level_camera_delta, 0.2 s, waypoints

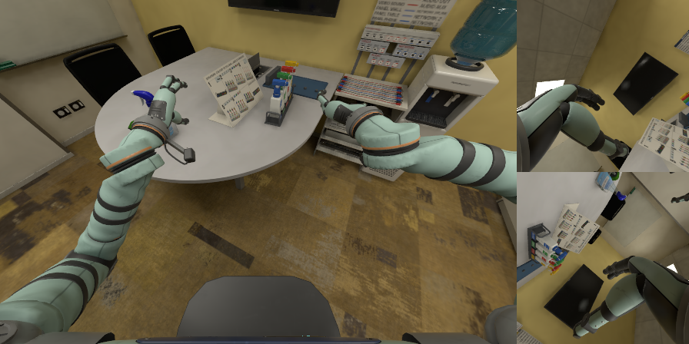R 213 229 413, 46 10 88, -89 0 46, 81, tips 13 -11 103, 18 89 104, 3 90 105. L -186 230 403, 8 50 86, -5 87 -50, 70, tips 13 2 104, 18 -81 105, 3 -81 105. Base. Head 0 47. Camera 657, 0 78 62, 100 0 0

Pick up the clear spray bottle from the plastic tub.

R500500500500500500500t500500500i500500500m501500500 L500500500500500500500t500500500m500500500 B495517489
